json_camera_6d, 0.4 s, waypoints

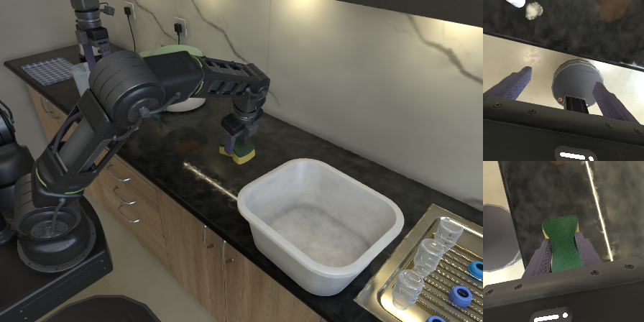R -19 -46 1043, -16 52 84, 72 -52 46, 42. L -449 -285 1153, 0 81 59, 71 41 -57, 110. Camera 772, 0 -81 -59
{"right": {"position": [-0.019, -0.046, 1.043], "rotation": [-0.672, -0.682, 0.289, 0.723, -0.518, 0.457], "gripper": 0.042}, "left": {"position": [-0.449, -0.285, 1.153], "rotation": [0.704, -0.416, 0.575, 0.710, 0.414, -0.570], "gripper": 0.110}}

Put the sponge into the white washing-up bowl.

{"right": {"position": [0.046, -0.026, 0.975], "rotation": [-0.688, -0.660, 0.301, 0.715, -0.548, 0.434], "gripper": 0.040}, "left": {"position": [-0.449, -0.285, 1.153], "rotation": [0.704, -0.418, 0.575, 0.710, 0.413, -0.570], "gripper": 0.110}}
